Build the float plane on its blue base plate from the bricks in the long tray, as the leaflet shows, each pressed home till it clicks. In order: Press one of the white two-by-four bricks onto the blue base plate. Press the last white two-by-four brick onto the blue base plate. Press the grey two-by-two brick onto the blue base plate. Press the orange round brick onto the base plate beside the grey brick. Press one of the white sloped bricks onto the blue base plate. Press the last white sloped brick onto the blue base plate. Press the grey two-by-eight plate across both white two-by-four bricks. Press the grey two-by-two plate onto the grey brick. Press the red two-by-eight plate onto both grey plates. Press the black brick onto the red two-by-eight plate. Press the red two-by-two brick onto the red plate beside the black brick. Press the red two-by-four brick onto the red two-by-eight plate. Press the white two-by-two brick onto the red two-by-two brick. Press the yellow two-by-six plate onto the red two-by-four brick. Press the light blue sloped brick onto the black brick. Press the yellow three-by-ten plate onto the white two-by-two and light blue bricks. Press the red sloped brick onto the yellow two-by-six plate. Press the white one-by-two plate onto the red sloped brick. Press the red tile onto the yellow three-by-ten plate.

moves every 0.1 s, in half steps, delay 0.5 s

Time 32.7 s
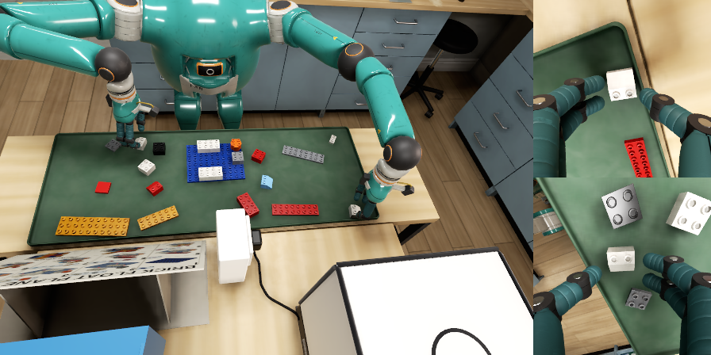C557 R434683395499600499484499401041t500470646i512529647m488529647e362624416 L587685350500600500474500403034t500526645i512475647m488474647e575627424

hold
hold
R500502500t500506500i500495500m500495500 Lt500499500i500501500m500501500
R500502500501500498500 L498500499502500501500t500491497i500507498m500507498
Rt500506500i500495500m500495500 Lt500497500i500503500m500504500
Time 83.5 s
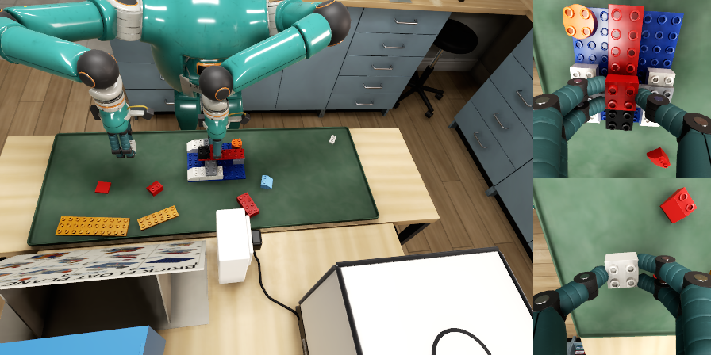C557 R434669377499600500514500401025t500479644i512521646m488521646e369622411 L488678385499600502514503401025t500520644i512478646m488478646e550602423

L501504498
L501510498
Rt500530486m500475489 L501516498
L501524498
L501528498
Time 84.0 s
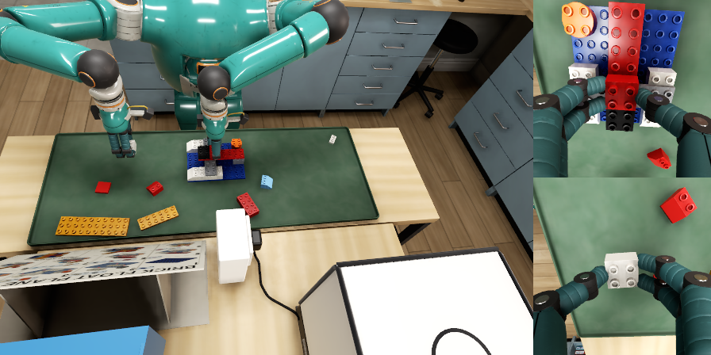C557 R434669377499600500514500401025t500479644i512521646m488521646e369622411 L488678385500600502514502401025t500520644i512478646m488478646e549602423

L501528498
L501526498
L501516498
L500506500
L500504500
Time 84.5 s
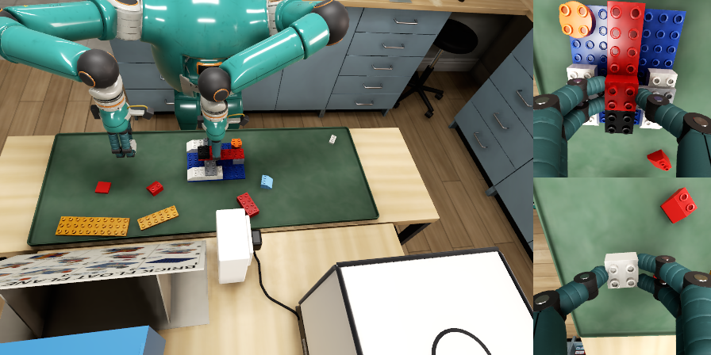C557 R434669377499600500514500401025t500479644i512521646m488521646e369622411 L488679385499600502514502401025t500520644i512478646m488478646e550602423

hold
hold
L501504498t500484494i500513496m500513496
L501502498t500499500i500501500m500501500
Lt500501500i500499500m500499500
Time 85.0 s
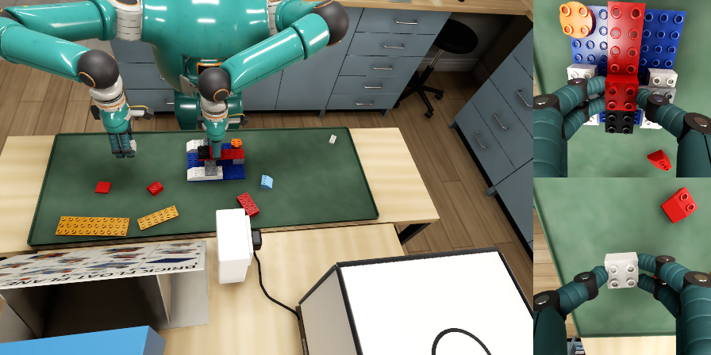C557 R434669377499600500514500401025t500479644i512521646m488521646e369622411 L488679385499600502514502401025t500520644i512478646m488478646e550602423

L501496498t500502500i500498500m500498500
L501474498500504500500t500503500i500497500m500497500
L506452492500512500500t500505500i500496500m500496500
L526454462497534500500t500505500i500496500
L548474428498556499500t500504500
L564500405500572500500i500499500
L569520399500580500500e502548476
L565532403497582500500t500501501
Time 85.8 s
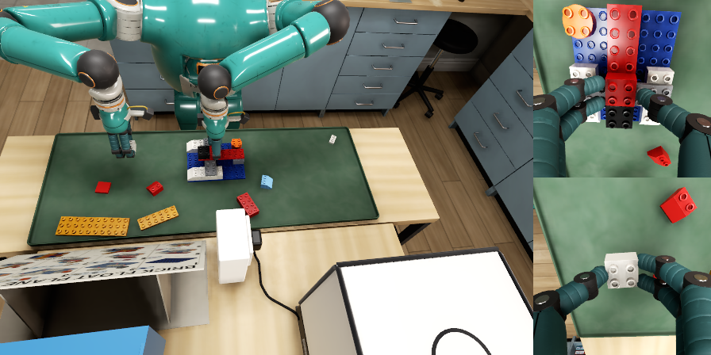C557 R434669377499600500514500401025t500479644i512521646m488521646e369622411 L488674384499600502510502401034t500525645i512474646m488474646e550601424

L557532413497580500500
L548530428497574500500
L535522446497564500500
L520512472497540500500
hold
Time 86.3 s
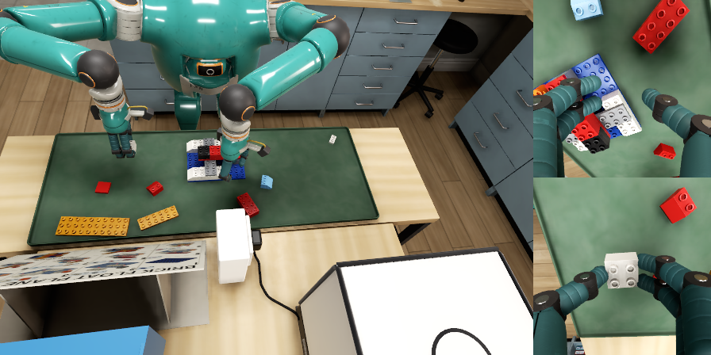C557 R434669377499600500514500401025t500479644i512521646m488521646e369622411 L504674361500600501449501414040t500529645i512471647m488472646e551612418

hold
hold
L500522503500502500500
L501542506
L502546504
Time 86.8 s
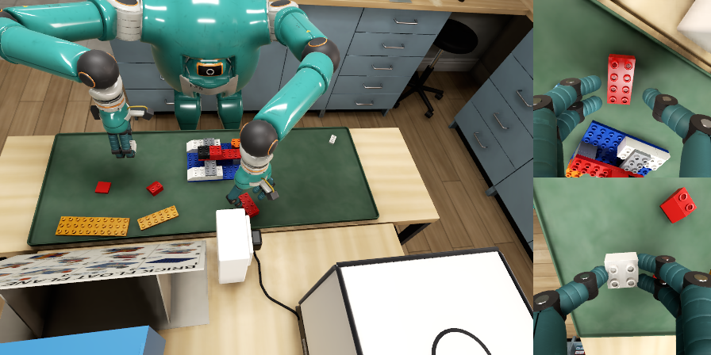C557 R434669377499600500514500401025t500479644i512521646m488521646e369622411 L512679349499600500416500445041t500530646i512471647m488472646e549620414

Rt500529487m500474489 L500536503
L499520502
hold
hold
L500500500
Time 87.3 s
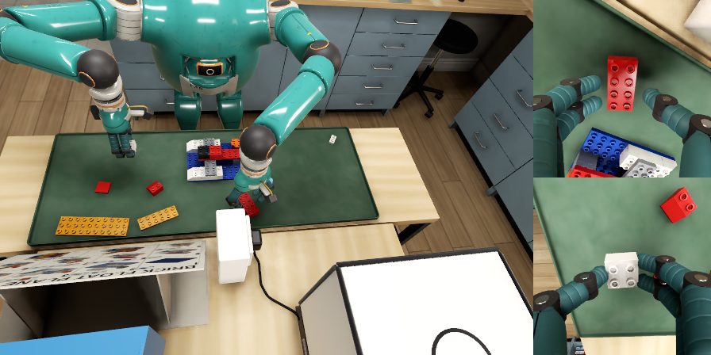C557 R434669377499600500514500401025t500479644i512521646m488521646e369622411 L512685350499600500416500446041t500530646i512471647m488472646e551623414

Lt500495500i500504500m500503500
L500502500t500494500i500505500m500504500
L500502500501500498500t500494500i500505500m500504500
Lt500494500i500505500m500504500
Lt500494500i500505500m500504500
Lt500499500i500501500m500504500
Lt500488495i500509497m500508498
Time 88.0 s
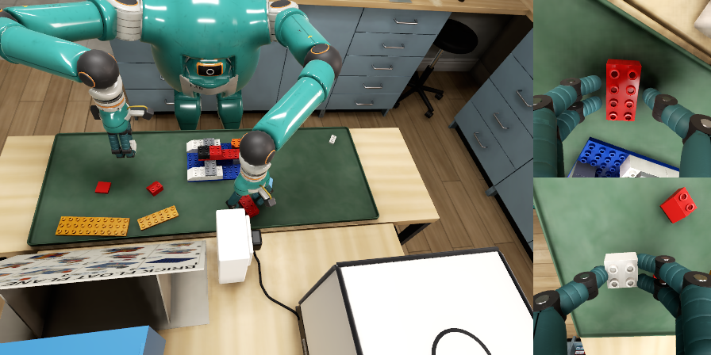C557 R434669377499600500514500401025t500478644i512520646m488521646e369622411 L512688350499600500416499446037t500527646i512473647m488473646e551624414

Lt500475489i500519493m500517494
Lt500466482i500526489m500525490
L502498501500506500500t500468483m500525490
L500486503500532500500i500527489m500526489
L498470509500562500500
